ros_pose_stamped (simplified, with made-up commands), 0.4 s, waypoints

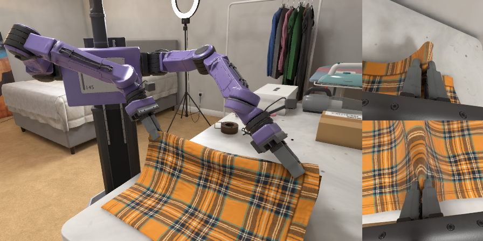R 499 200 152, 43 41 -80, 74 -68 5, 8. L 767 507 145, 65 42 -64, 69 -68 25, 12. Camera 1180 163 444, -93 16 -34, 18 98 -2
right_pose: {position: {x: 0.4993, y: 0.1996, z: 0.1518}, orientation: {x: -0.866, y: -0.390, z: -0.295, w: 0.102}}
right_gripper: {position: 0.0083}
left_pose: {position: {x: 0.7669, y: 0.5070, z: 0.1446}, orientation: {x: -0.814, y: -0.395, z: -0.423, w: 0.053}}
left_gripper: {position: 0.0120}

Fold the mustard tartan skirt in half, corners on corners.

right_pose: {position: {x: 0.5432, y: 0.1614, z: 0.2518}, orientation: {x: -0.854, y: -0.406, z: -0.311, w: 0.090}}
right_gripper: {position: 0.0053}
left_pose: {position: {x: 0.8026, y: 0.4805, z: 0.2446}, orientation: {x: -0.773, y: -0.420, z: -0.475, w: -0.026}}
left_gripper: {position: 0.0071}
